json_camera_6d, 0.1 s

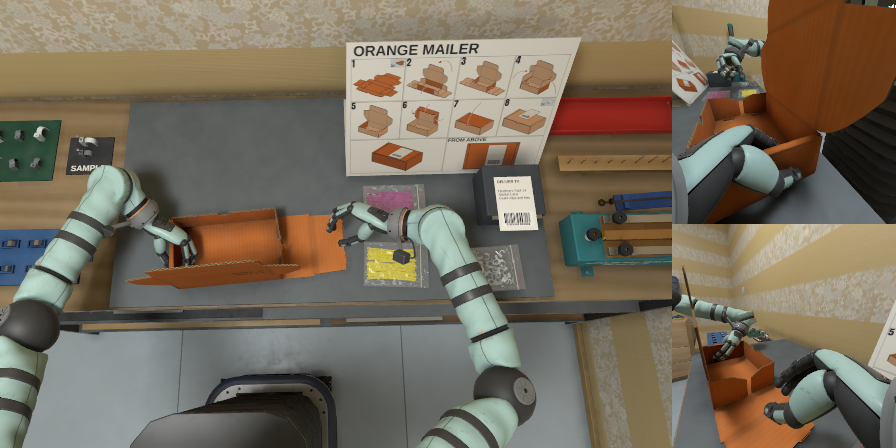R 4 21 938, -66 50 57, -58 -81 4, 20, tips 13 23 104, 18 56 106, 4 56 105. L -325 90 990, -1 88 48, -100 0 -1, 3, tips 18 -33 103, 18 -48 105, 3 -49 102. Base. Camera 1808, 0 -28 -96
{"right": {"position": [0.004, 0.021, 0.938], "rotation": [-0.481, 0.300, -0.824, -0.582, -0.812, 0.044], "gripper": 0.020, "thumb": [0.013, 0.023, 0.104], "index": [0.018, 0.056, 0.106], "middle": [0.004, 0.056, 0.105]}, "left": {"position": [-0.325, 0.090, 0.990], "rotation": [0.008, 0.479, -0.878, -1.000, -0.002, -0.010], "gripper": 0.003, "thumb": [0.018, -0.033, 0.103], "index": [0.018, -0.048, 0.105], "middle": [0.003, -0.049, 0.102]}, "base": [0.000, 0.000, 0.000]}

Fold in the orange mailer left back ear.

{"right": {"position": [0.032, 0.018, 0.951], "rotation": [-0.558, 0.094, -0.824, -0.430, -0.882, 0.191], "gripper": 0.021, "thumb": [0.013, 0.023, 0.104], "index": [0.017, 0.056, 0.106], "middle": [0.004, 0.056, 0.105]}, "left": {"position": [-0.328, 0.096, 0.995], "rotation": [-0.037, 0.432, -0.901, -0.999, 0.017, 0.049], "gripper": 0.000, "thumb": [0.018, -0.061, 0.088], "index": [0.016, -0.028, 0.095], "middle": [0.004, -0.046, 0.101]}, "base": [0.000, 0.000, 0.000]}
